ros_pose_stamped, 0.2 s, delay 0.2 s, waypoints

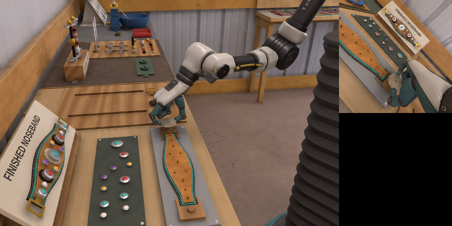R 509 -383 29, 3 -1 -100, 96 -29 3, 25, tips 16 20 106, 17 74 108, 6 45 63, -10 42 56, -22 41 51. Base. Camera 1048 259 498, -58 -68 -46, -76 65 0
pose: {position: {x: 0.5092, y: -0.3834, z: 0.0290}, orientation: {x: 0.803, y: 0.596, z: 0.010, w: 0.012}}
gripper: {position: 0.0249}
thumb: {thumb_x: 0.0164, thumb_y: 0.0196, thumb_z: 0.1063}
index: {index_x: 0.0170, index_y: 0.0743, index_z: 0.1079}
middle: {middle_x: 0.0062, middle_y: 0.0446, middle_z: 0.0627}
ring: {ring_x: -0.0105, ring_y: 0.0425, ring_z: 0.0560}
little: {little_x: -0.0220, little_y: 0.0414, little_z: 0.0510}
base: {forward: 0.0000, left: 0.0000, turn_left: 0.000}

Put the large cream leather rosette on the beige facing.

pose: {position: {x: 0.5394, y: -0.3372, z: 0.0283}, orientation: {x: 0.807, y: 0.590, z: 0.009, w: 0.012}}
gripper: {position: 0.0098}
thumb: {thumb_x: 0.0168, thumb_y: 0.0226, thumb_z: 0.1054}
index: {index_x: 0.0173, index_y: 0.0697, index_z: 0.1067}
ring: {ring_x: -0.0107, ring_y: 0.0427, ring_z: 0.0556}
little: {little_x: -0.0214, little_y: 0.0407, little_z: 0.0510}
base: {forward: 0.0001, left: -0.0001, turn_left: 0.000}
